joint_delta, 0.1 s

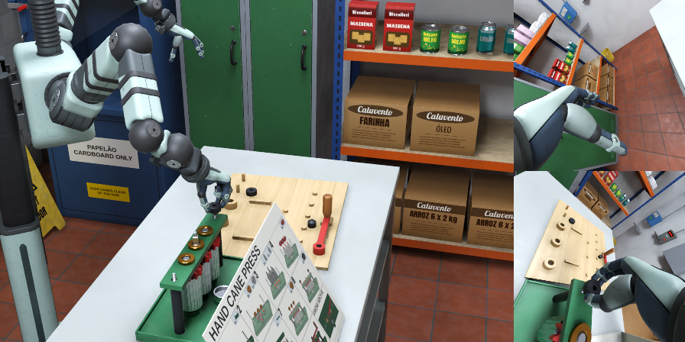R joints 150 34 -78 98 -71 -25 -59, 312 -539 181, 1 0 -100, 93 38 1, 22, tips 12 21 104, 20 56 105, 5 56 105, -8 36 46. L joints 151 54 44 118 60 0 -31, 489 275 247, 0 0 -100, -100 0 0, 81, tips 13 10 103, 18 -89 104, 3 -89 105, -11 -90 102. Torso joints 785. Base. Camera -88 -1901 1013, 31 83 -47, 93 -36 -3

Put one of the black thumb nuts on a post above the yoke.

R498498500504501504496486t502520494i498490497m500490496r500500500 L500500500500500500500500 B500500500
